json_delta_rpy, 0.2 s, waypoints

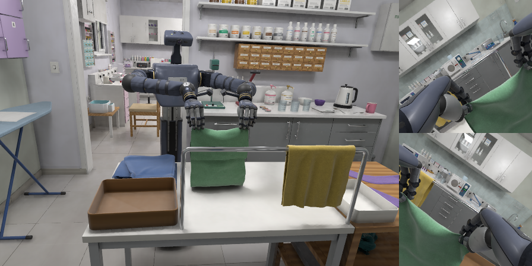R 761 -33 314, 45 5 -89, 89 -9 44, 0, tips 17 38 125, 22 53 126, 4 53 126, -13 47 122, -28 49 109. L 793 142 316, 41 -21 -89, -86 23 -45, 0, tips 15 -35 124, 21 -50 126, 5 -50 124, -13 -47 122, -27 -49 109. Base. Camera 1730 -333 614, -91 28 -31, 28 96 4

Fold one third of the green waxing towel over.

{"right": {"position": {"x": 7.8, "y": -1.8, "z": 23.0}, "rotation": {"roll": 0.0, "pitch": -2.0, "yaw": 0.0}, "thumb": {"thumb_x": 2.3, "thumb_y": 31.2, "thumb_z": -14.9}, "index": {"index_x": -2.8, "index_y": -19.9, "index_z": -8.9}, "middle": {"middle_x": 1.1, "middle_y": -9.4, "middle_z": -4.9}, "ring": {"ring_x": 0.0, "ring_y": 0.5, "ring_z": -0.1}, "little": {"little_x": 0.1, "little_y": 0.7, "little_z": 0.0}}, "left": {"position": {"x": 7.7, "y": -2.0, "z": 23.0}, "rotation": {"roll": -0.5, "pitch": -1.5, "yaw": 0.0}, "thumb": {"thumb_x": 3.8, "thumb_y": -31.9, "thumb_z": -14.6}, "index": {"index_x": -2.2, "index_y": 19.8, "index_z": -9.6}, "middle": {"middle_x": -0.2, "middle_y": 7.0, "middle_z": -3.8}, "ring": {"ring_x": 0.1, "ring_y": -0.5, "ring_z": -0.3}, "little": {"little_x": -0.4, "little_y": -0.7, "little_z": 0.0}}, "base": {"forward": -0.1, "left": 0.0, "turn_left": 0.0}}
